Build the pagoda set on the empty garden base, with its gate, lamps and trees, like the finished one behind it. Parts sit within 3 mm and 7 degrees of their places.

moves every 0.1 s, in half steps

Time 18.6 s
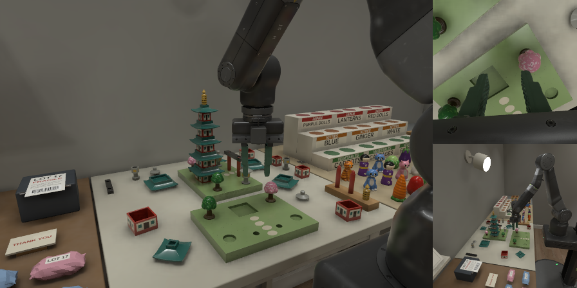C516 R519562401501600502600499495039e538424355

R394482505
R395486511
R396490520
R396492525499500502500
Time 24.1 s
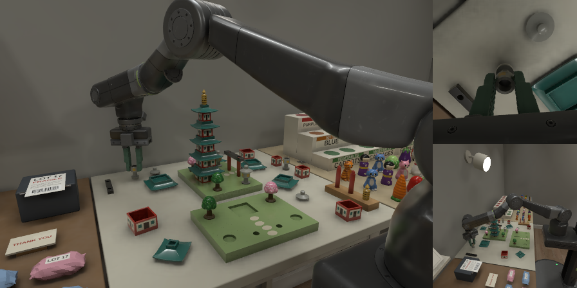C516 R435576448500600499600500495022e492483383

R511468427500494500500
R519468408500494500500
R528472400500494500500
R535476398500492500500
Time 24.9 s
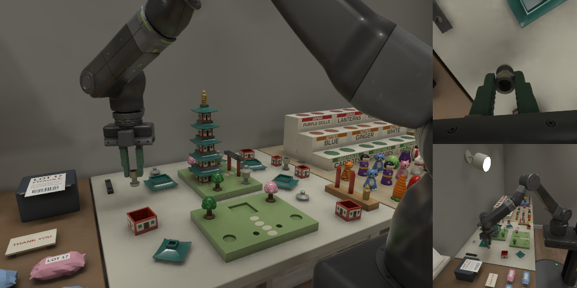C516 R446566411500600500600500506022e502449360

R562490409500490500500
R568490414498490499500
R571494416498488499500
R577498421500488500500
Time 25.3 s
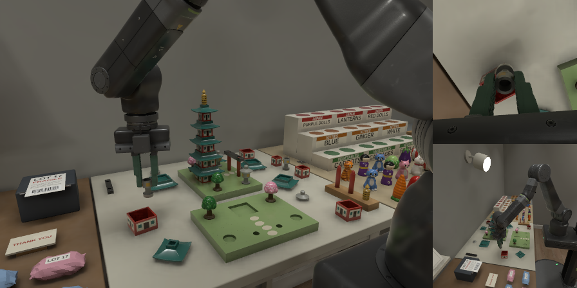C516 R460564392500600500599500514022e510438350

R582500425500490500500
R584500432498490499500
R588504437498490499500
R593508441500492500500
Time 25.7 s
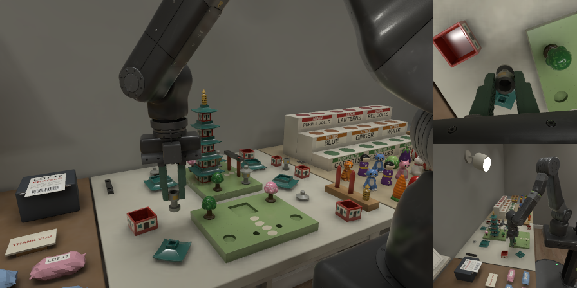C516 R479565375500600500597500523022e519429342

R596510446500492500500
R594512455498492499500
R587516464498494499500
R565518475500496500500
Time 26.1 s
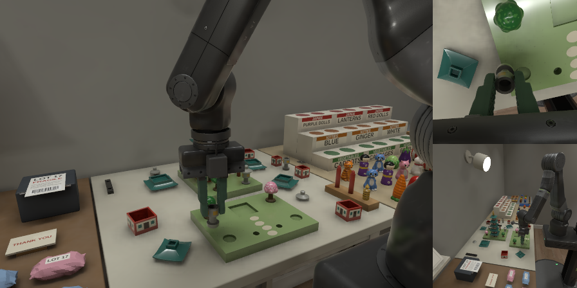C516 R499568365500600500596500528022e525425338

R544516486
R522508495
R508502499
hold
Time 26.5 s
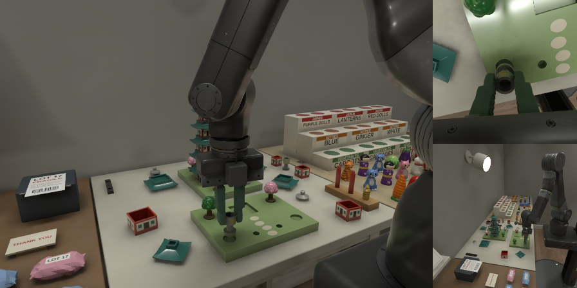C516 R504570363500600500596500528022e525425338

hold
hold
hold
R500500500
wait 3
R502508501
R502516501
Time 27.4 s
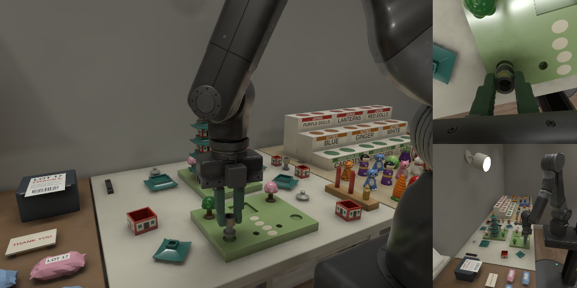C516 R504572363500600500596500528022e524426338

R502518501
R503516500497498500513
hold
R500502500500500500500
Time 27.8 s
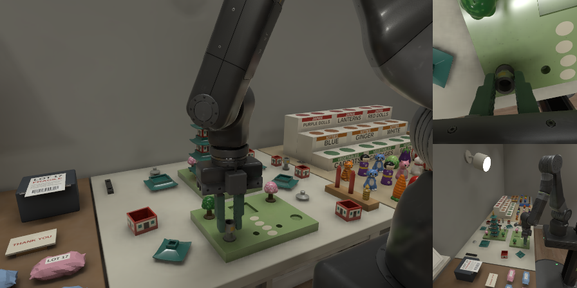C516 R504574363500600499596500529022e521428340

hold
hold
hold
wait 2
R503482500
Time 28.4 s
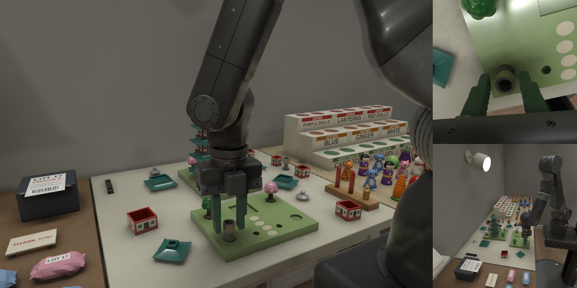C516 R504575363500600499596500529035e521428340

R503466502500500500503
R510462516
R518466535
R531468560
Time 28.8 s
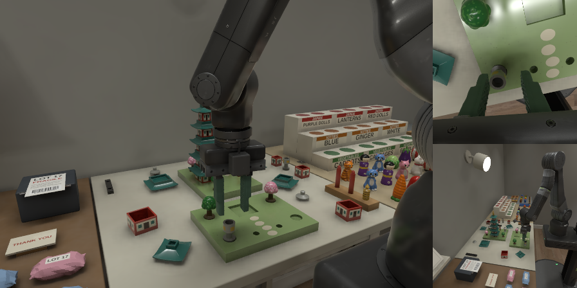C516 R506567367500600499596500529038e529424339

R542472582
R549476597
R550480601
R552484602
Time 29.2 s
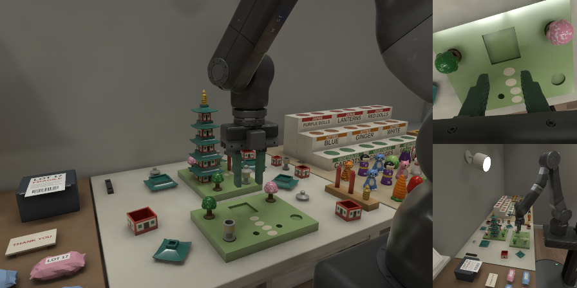C516 R515562386500600498596501529038e538422348

R552488602
R552492602503500500500
R552494602
R552496602
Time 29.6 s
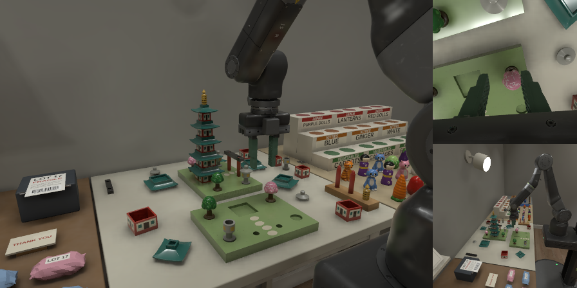C516 R528560410500600499596501529038e543424359

R552500602
R552502602
R552504602
R550506601
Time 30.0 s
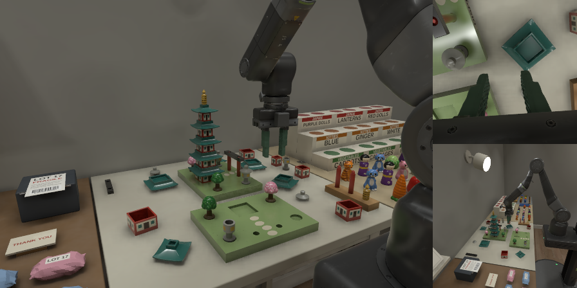C516 R537560430500600499596501529038e547430373

R552508599
R552512599
R550514598
R547518593
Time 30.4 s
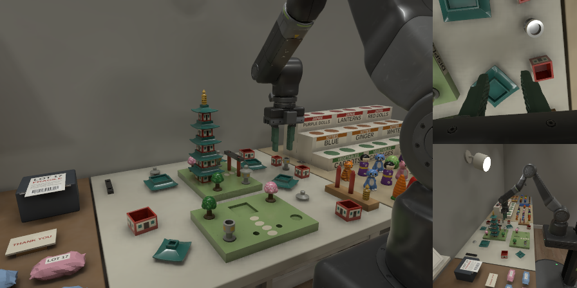C516 R548563452500600499596500529038e552438387

R543520585503500500500
R533520564
R522518540
R509510517
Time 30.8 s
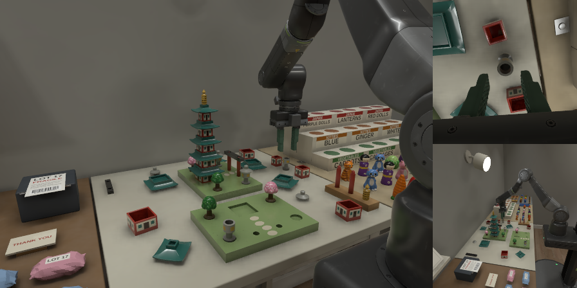C516 R556568466500600500596500529038e555447397

hold
hold
hold
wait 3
R498498496
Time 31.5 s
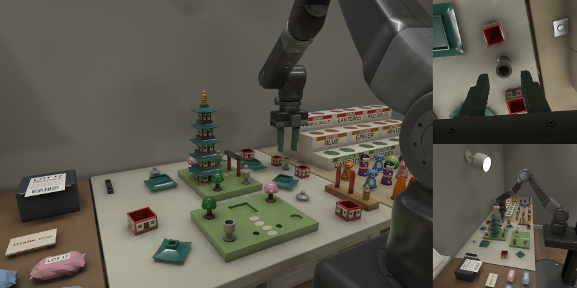C516 R556568467500600500596500529038e555447398

hold
hold
hold
R500508497
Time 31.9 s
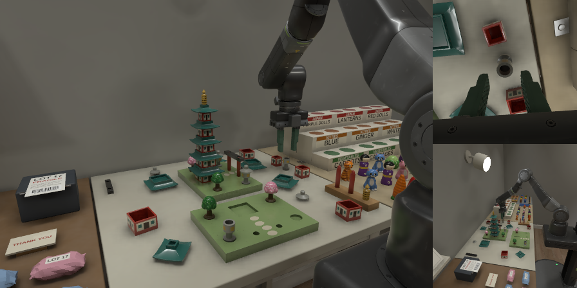C516 R556568467500600500596500529038e555447398

R500520497
R498532499
R498538499
R500536497
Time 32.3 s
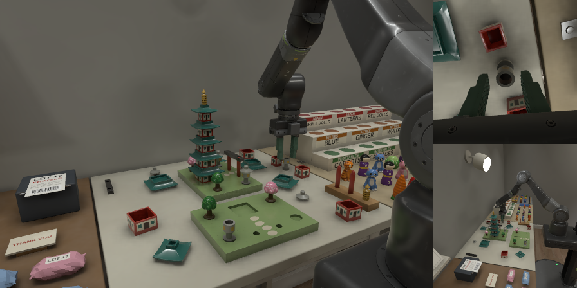C516 R556574467500600500596500529038e554450401

R501524498
R501512498
hold
hold
R500498497500500500493
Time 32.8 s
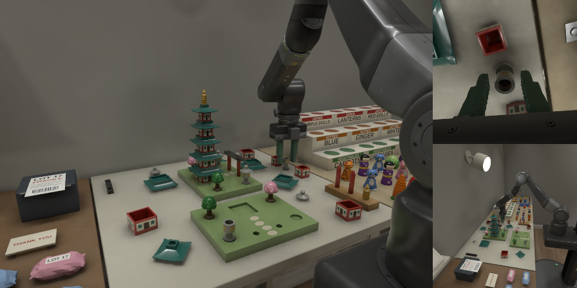C516 R556578467500600500596500529038e554452402

hold
hold
R500498497500500500493
hold
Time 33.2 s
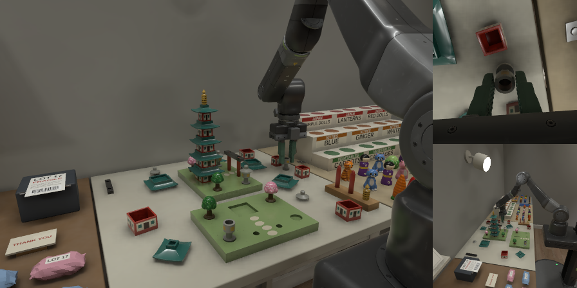C516 R556578467500600500596500529025e554452402

R498498499500500500493
hold
R501498498500500500493
R501498498
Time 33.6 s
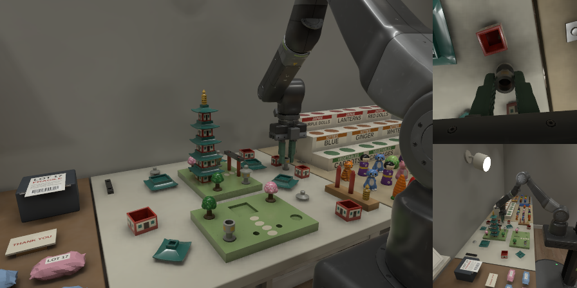C516 R556578467500600500596500529022e554453402

hold
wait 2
R499482494
R497466488500498500500
R494456462500496500500
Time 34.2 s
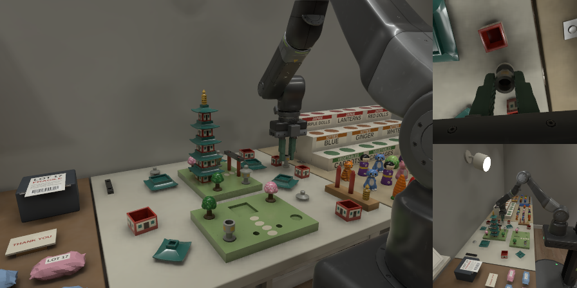C516 R555575466500600500596500530022e554450400

R490456436500494500500
R486460415500494500500
R483470402500492500500
R482478397500492500500
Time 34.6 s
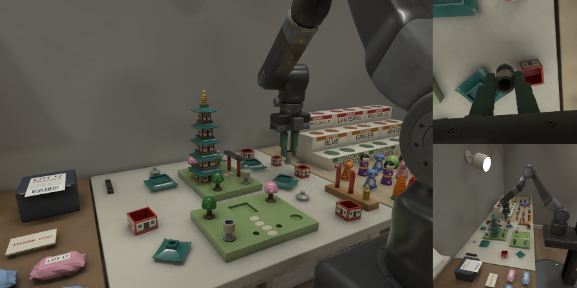C516 R553567449500600500594500534022e553438388

R483484395500492500500
R483486395497490500500
R482488397497490500500
R482492397500490500500
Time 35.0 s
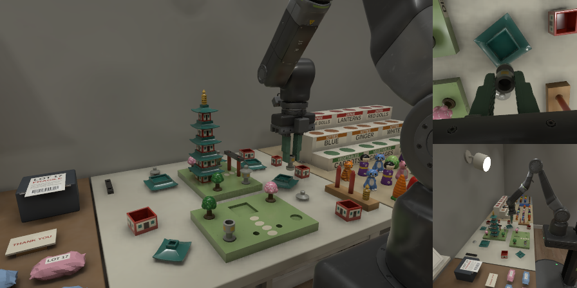C516 R549564430500600500592500540022e552429374

R483494395500490500500
R483496395500490500500
R482498397499490502500
R482500397499492502500
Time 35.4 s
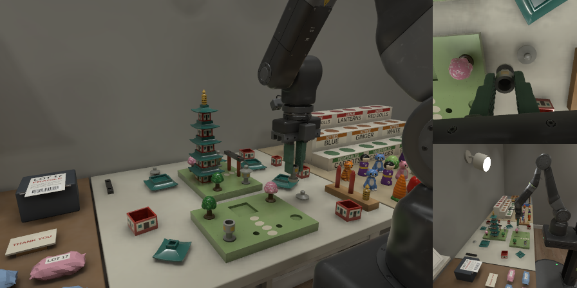C516 R545563405500600500588500547022e550423361

R484506398500492500500
R484514404500494500500
R487524416497494500500
R491528444
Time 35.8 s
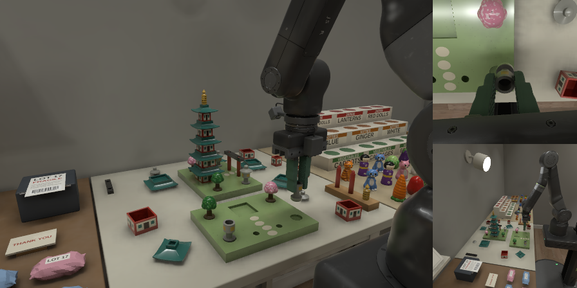C516 R542566387500600500586500551022e546421353

R495528471499498502500
R499518489
hold
hold
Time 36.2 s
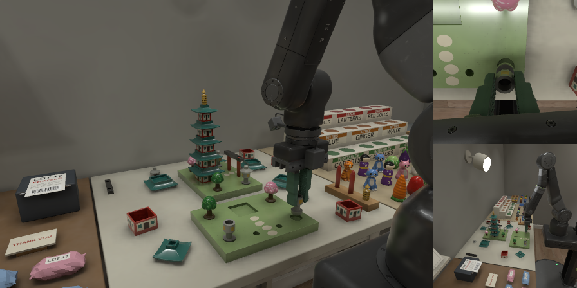C516 R541570381500600500585501552022e542423355

hold
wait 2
R502502501
hold
hold
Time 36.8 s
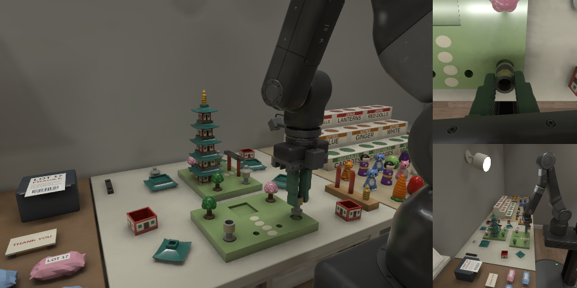C516 R541571381500600499585501552022e542423356

hold
R500506500501500498500
R500516500
R500520500
R501516498500500500513
